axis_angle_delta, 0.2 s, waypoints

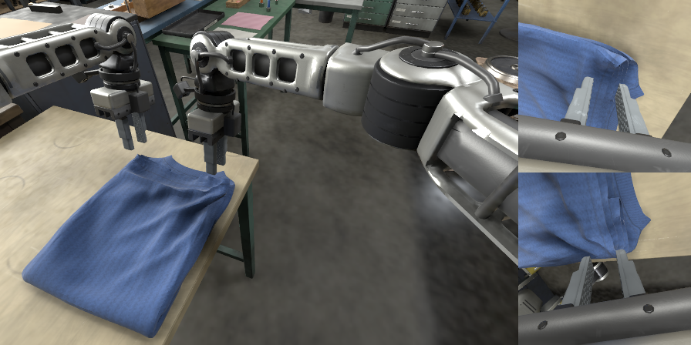R 466 89 889, -25 9 -97, 90 -34 -26, 29. L 535 279 891, -24 9 -97, 90 -34 -26, 29. Base. Head 0 49. Camera 118 0 1256, 66 0 -75, 0 -100 0

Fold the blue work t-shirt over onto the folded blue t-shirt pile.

right position: -0.7 0.2 1.5; rotation: -0.30 -0.95 0.00 4.8
left position: -0.6 0.1 1.4; rotation: -0.31 -0.95 0.00 4.7
base: 0.0 0.0 0.0
